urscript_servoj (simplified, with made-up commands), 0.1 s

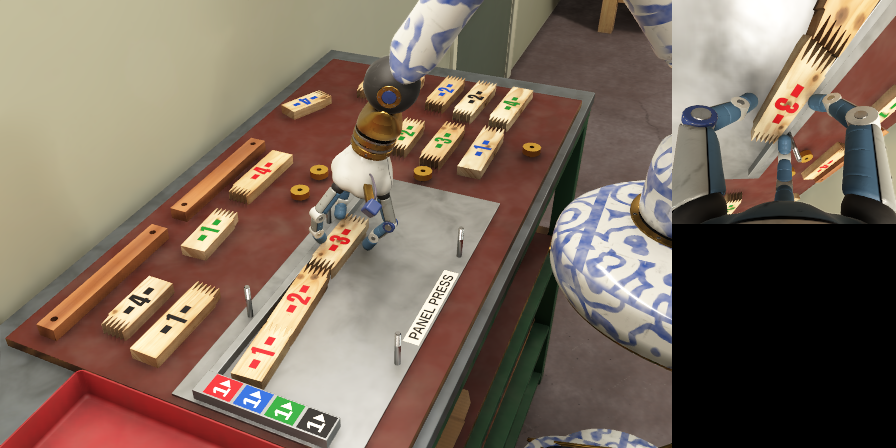R joints -19 32 -3 117 0 15 15, 521 130 50, 28 6 -96, 96 2 28, 64, tips 0 -42 147, 34 20 146, -33 20 146. Torso joints 561. Base. Camera 100 963 722, 38 -72 -58, -90 -44 -3
servoj([-0.3273, 0.5550, -0.0468, 2.0408, -0.0046, 0.2601, 0.2690])
rq_move(141)
set_thumb([0.000, -0.042, 0.147])
set_index([0.034, 0.020, 0.146])
set_middle([-0.033, 0.020, 0.146])
set_torso([0.561])
set_base([0.000, 0.000, 0.0000])

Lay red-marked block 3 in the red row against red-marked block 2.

servoj([0.0450, 0.5359, 0.2416, 2.0599, 0.0762, 0.3517, -0.0049])
rq_move(134)
set_thumb([0.000, -0.042, 0.146])
set_index([0.035, 0.021, 0.146])
set_middle([-0.036, 0.020, 0.147])
set_base([0.000, 0.000, 0.0002])
